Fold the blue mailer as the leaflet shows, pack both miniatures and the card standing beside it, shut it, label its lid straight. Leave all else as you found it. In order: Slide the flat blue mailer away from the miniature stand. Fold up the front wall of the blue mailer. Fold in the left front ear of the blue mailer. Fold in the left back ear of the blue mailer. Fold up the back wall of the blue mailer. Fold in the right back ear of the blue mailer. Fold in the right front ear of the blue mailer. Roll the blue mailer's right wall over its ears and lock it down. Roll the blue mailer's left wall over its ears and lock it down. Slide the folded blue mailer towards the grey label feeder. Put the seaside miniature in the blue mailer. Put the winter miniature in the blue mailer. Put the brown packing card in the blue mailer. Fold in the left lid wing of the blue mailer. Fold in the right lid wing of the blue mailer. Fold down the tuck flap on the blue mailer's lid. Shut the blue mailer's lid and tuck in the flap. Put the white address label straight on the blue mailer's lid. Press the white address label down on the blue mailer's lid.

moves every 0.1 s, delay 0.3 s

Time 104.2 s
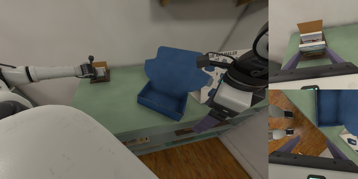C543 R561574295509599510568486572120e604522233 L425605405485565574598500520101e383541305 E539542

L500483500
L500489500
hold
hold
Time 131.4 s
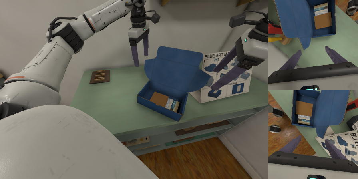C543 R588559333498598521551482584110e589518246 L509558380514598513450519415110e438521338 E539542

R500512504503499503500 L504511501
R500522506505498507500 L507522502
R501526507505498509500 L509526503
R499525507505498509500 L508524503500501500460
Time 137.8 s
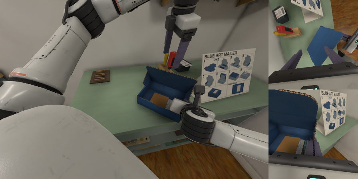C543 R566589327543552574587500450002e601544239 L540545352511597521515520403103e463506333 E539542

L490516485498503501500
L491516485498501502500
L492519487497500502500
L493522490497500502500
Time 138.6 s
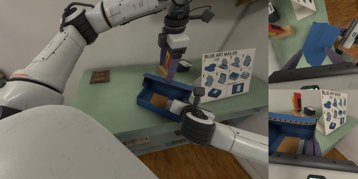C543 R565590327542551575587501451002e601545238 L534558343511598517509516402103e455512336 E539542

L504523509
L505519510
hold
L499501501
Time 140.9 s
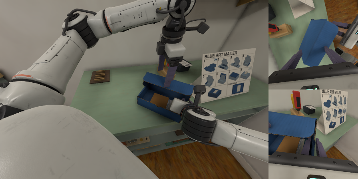C543 R565589326541556572587500450022e601543238 L534563342510598516508515401103e454515337 E539542

R537495502493486513500 L498509493500499500500
R534491517492485515500 L496513491500498500500
R531487527494488513500 L495514492
R523491535496492510512 L495515494
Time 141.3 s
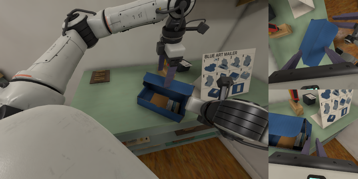C543 R572587316529572564589504455022e610540226 L533564341510598516508515401103e454515338 E539542

R512501542496495507500 L496516494
R503509546496498505500 L496517494
R497513547496499503500 L496517494
R492516546496500503512 L497512496
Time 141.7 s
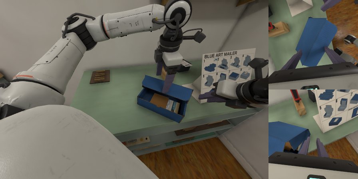C543 R585582327502581559594519471034e613538220 L532569338510598516509515402103e452518339 E539542

R488520544497501505500 L499506499
R482524540499502507524
R475528535500502509500
R468525529501502508500 L500500500
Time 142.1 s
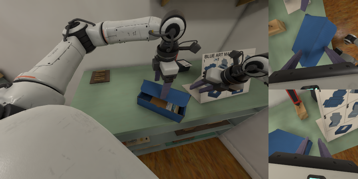C543 R584587348494585553593524472046e601540239 L530576335510598516509515402104e451521339 E539542

R464516523501502504500
R463509519500501501500
R464506516
R470505509
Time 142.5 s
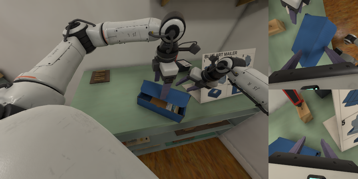C543 R574598363484584552588536469070e584545253 L530576335510598516509515402104e451521339 E539542

R479505497
R487505492
hold
hold
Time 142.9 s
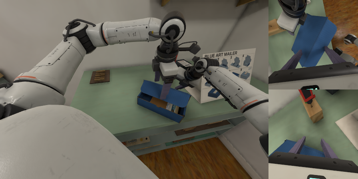C543 R559601370483584552587537468070e572545259 L530576335510598516509515402104e451521339 E539542

R499501499
hold
hold
R498501499 L501506502502500499500
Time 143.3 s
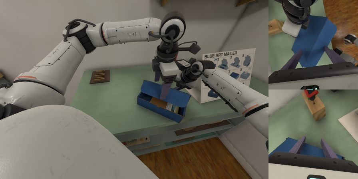C543 R556602368484584552588537469070e575546258 L530576335510598516509515402104e451521339 E539542

R498501498 L503512505504499498500e498500500
R498502498500500501500 L504515507505499497500e498501500
L505513508505500497500e499505501
L506513509504500498500
L506513509503500499500
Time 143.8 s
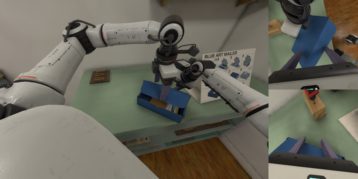C543 R556602368484584552588537469070e576546258 L531579336511598519510518402104e450521339 E539542

L503514507501499500500
L500517502497499501500
L498519499495499503500
L498519497495499503500
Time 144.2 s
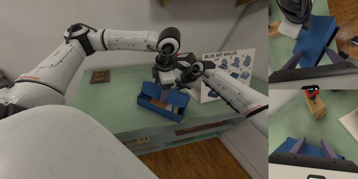C543 R555602367483583553588537469070e576546258 L533584339514596524510523403104e450523340 E539542

L499515499
L500508501
hold
hold
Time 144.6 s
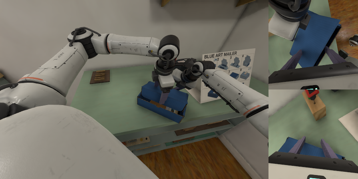C543 R555602368483583553588537469070e576546258 L532590339510597520510519402105e452526340 E539542

L496503499498507501500
L492503497499515502500
L490502497500517503500
L490502498501517503500
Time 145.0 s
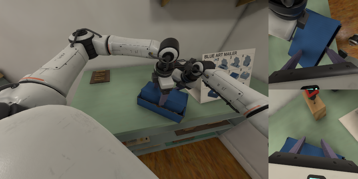C543 R555602368483583553588537469070e576546258 L532591338510598520509519402104e452527340 E539542

L491502498501518503500
R503497501501499500494 L491503499501518504500
R516482502502494499500 L491505499501516504500
R529464500503488499480 L492508498500512503500
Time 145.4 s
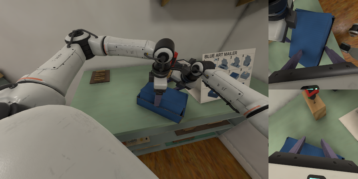C543 R555602367483584552587537469070e576546257 L528592337511598519485520403104e448527340 E539542

R529458484501483499500 L494512497499507502500
R522460467499479498473 L497514497
R518466455498477495500 L498515496
R516473448497476493500 L498515497
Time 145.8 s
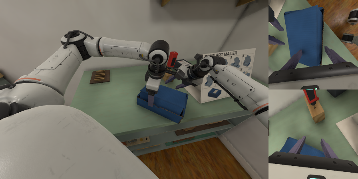C543 R562594367479582553590537478063e578543257 L525593337511598519461522410104e444528340 E539542

R515481444498475491500 L499510498
R514488443500475490500 L498501499
R510494442501476489500 L494480500502500500500e494487498
R505498445501478488500 L489460506505500497497
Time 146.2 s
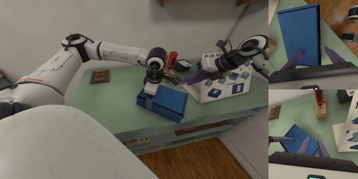C543 R571579349469585542595530509036e592537247 L524599336511598518459521411104e443530341 E539542

R502499465500486492500 L482458520511501494500
R500500488 L476468535516501492477
L474478544517501491500
L474486548517501492473
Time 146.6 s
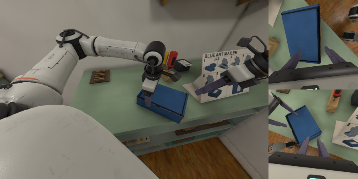C543 R576574324471590533589513543036e607536231 L522590337513597522459526413103e439526340 E539542

L473491549517501493500
L473495549516502493483
L473498549516502492500
L473499549516501492500
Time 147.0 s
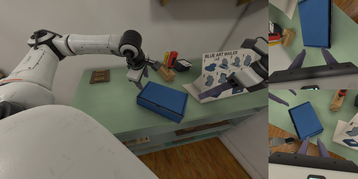C543 R576574321472591531588511547036e608536230 L510579355526585545463552423061e419528335 E539542

L474500549516501493500
L476502545515501493500
L485502527509501495500
L495501508
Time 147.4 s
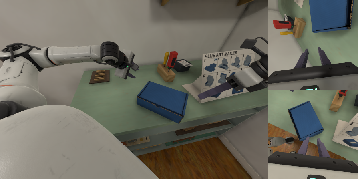C543 R576574321471591531588511547036e608536230 L498578377536568564468573440044e399535324 E539542

hold
L501500500500499500500
L500500500
hold
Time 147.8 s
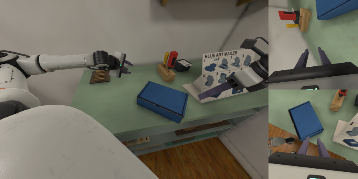C543 R576574321471591531588511547036e608536230 L491578389541556572472583451044e392538317 E539542

R497501500500499499536
R483507500499493493500
R468512500497486485500
R461514500497483482500
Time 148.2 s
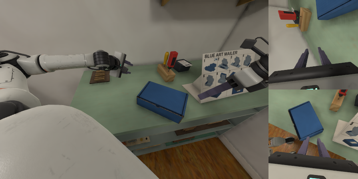C543 R576574321471591531588511547036e608536230 L491578389541556572473583451044e392538317 E539542

R461514500497482482500
R462515500497482482500
R462514501497483483500
R464517502497485484500
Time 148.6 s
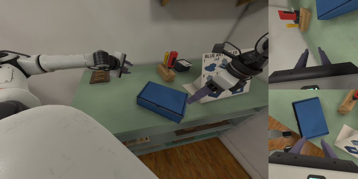C543 R564579321484596524579497562072e602533237 L491578389541556572473583451044e392538317 E539542

R468520504498487486500
R477525505499492492500
R488528505
R495525503
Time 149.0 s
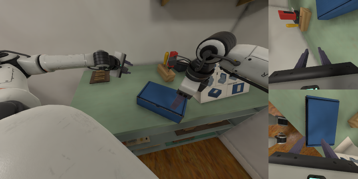C543 R547586322505598518557482580072e589530250 L491578389541556572473583451044e392538317 E539542

R498518502500500500488
R499509501
R499505501500500501500
hold
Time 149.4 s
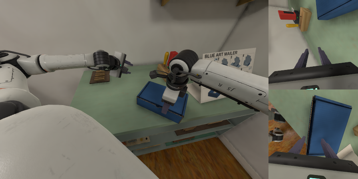C543 R540597323511598518550479584072e582534255 L491578389541556572473583451044e392538317 E539542

hold
hold
R499506498498499501489
hold
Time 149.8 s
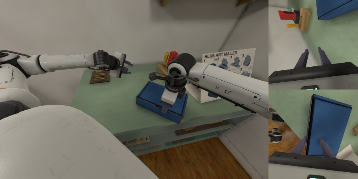C543 R541598324511597519550478584062e582534255 L491578389541556572473583451044e392538317 E539542

R498507498498499501489
hold
hold
R499507498
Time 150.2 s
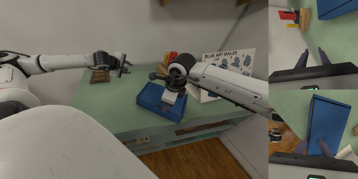C543 R541598324512597520550477584054e582534255 L491578389541556572473583451044e392538317 E539542

hold
R499507499498500502505
hold
hold
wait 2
